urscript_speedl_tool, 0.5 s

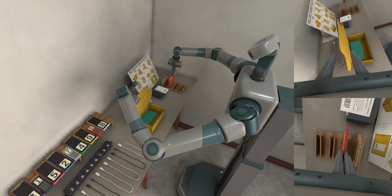R 276 953 1492, -4 100 3, -88 -5 48, 5. L -68 787 923, 18 73 66, 87 20 -46, 50. Base. Camera 1096, 1 64 77, 100 -2 0

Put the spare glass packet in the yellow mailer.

speedl(in_tool([0.202, -0.040, -0.060, -0.26, 0.01, 0.01]), a=5) # right
rq_move(255) # right
speedl(in_tool([0.000, 0.000, 0.000, 0.00, 0.00, 0.00]), a=5) # left
rq_move(155) # left
set_base([0.000, 0.000, 0.000])
